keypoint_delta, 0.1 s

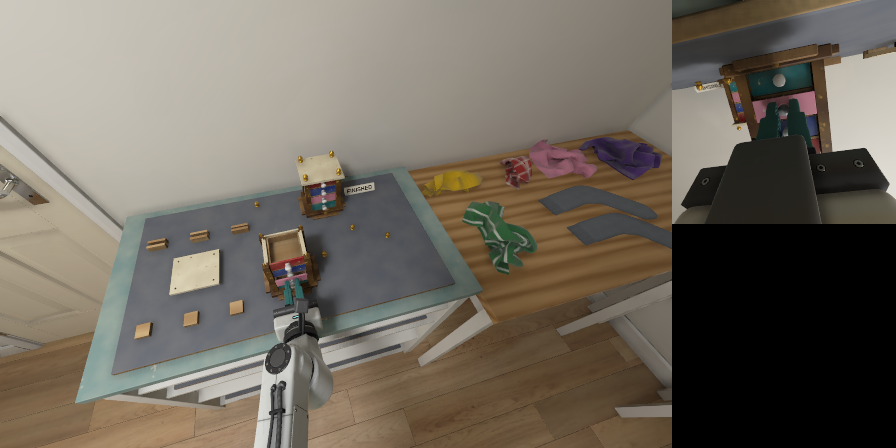R -105 600 262, -25 31 92, -97 0 -26, 13. Base. Camera 680, 0 80 60, 100 0 0

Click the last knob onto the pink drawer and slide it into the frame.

R498499509511501503488501497 B500500500
